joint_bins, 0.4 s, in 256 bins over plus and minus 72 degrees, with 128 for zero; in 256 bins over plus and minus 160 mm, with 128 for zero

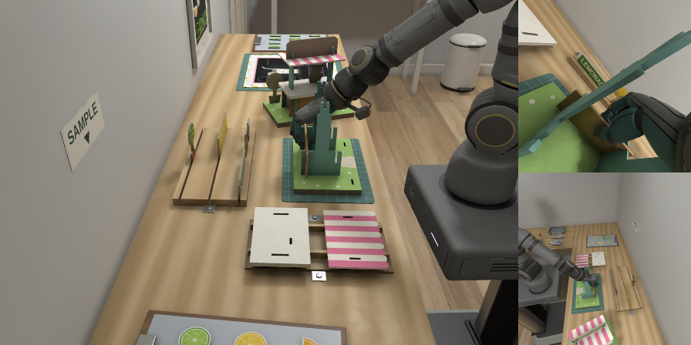R joints 30 -7 6 141 57 11 -74, 407 -110 882, 6 -9 -99, 100 -7 7, 0, tips 13 33 104, 18 45 105, 4 45 105. Torso joints 468. Base. Camera 516 774 1385, 0 -84 -55, -100 1 -1

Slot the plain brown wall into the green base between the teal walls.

128 128 128 128 128 128 128 21 127 117 131 128 136 130 128 133 129 128 128 128 128
